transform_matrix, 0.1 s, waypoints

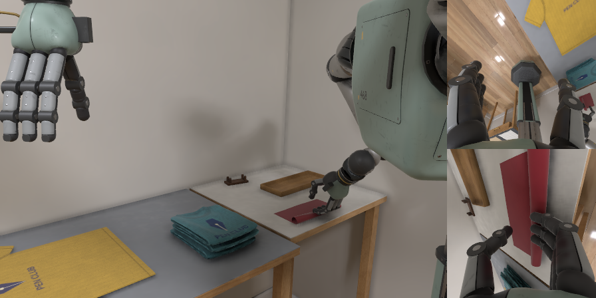R 89 -566 46, 41 -51 -75, -48 58 -66, 30, tips 0 -25 145, 23 23 147, 0 23 147, -23 23 147. L 604 125 440, 0 0 -100, 0 -100 0, 126, tips 0 76 145, 23 -74 147, 0 -74 147, -23 -74 147. Base. Camera 354 606 521, 5 -97 -24, -100 -5 0
right matrix: -0.775 -0.480 0.412 0.089 -0.632 0.582 -0.511 -0.566 0.006 -0.656 -0.754 0.046; gripper: 0.030; thumb: 0.000 -0.025 0.145; index: 0.023 0.023 0.147; middle: 0.000 0.023 0.147; ring: -0.023 0.023 0.147
left matrix: 1.000 0.000 -0.001 0.604 0.000 -1.000 0.002 0.125 -0.001 -0.002 -1.000 0.440; gripper: 0.126; thumb: 0.000 0.076 0.145; index: 0.023 -0.074 0.147; middle: 0.000 -0.074 0.147; ring: -0.023 -0.074 0.147
base: 0.000 0.000 0.000

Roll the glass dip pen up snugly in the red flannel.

right matrix: -0.774 -0.480 0.413 0.091 -0.633 0.588 -0.503 -0.568 -0.002 -0.651 -0.759 0.042; gripper: 0.031
left matrix: 1.000 0.000 0.000 0.603 0.000 -1.000 0.001 0.125 0.000 -0.001 -1.000 0.440
base: 0.000 0.000 0.001
